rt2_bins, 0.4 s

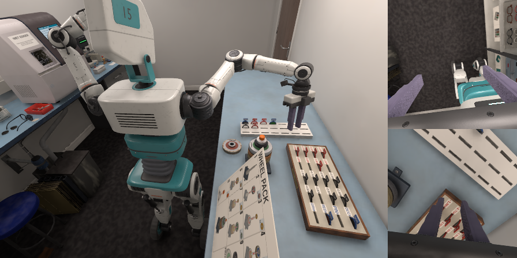R 177 -656 128, -15 -5 -99, 52 -85 -4, 36. L 335 163 433, 0 0 -100, 0 -100 0, 128. Base. Camera -566 -377 700, 75 22 -62, 20 -97 -11

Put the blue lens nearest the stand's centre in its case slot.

0 198 155 125 134 112 70 183 128 128 128 128 128 128 0 128 128 128
